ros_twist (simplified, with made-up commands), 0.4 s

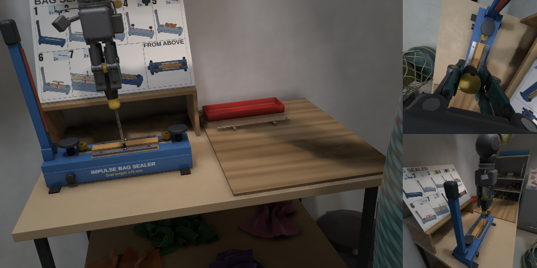R 778 3 238, 0 -2 -100, 79 -61 1, 31. Base. Camera 81 422 435, 66 -64 -40, -72 -69 -7

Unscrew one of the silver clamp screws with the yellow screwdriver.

twist: {linear: {x: -0.009, y: -0.006, z: 0.000}, angular: {x: 0.00, y: 0.00, z: 1.99}}
gripper: {position: 0.000}
cmd_vel: {linear: {x: 0.000, y: 0.000}, angular: {z: 0.000}}
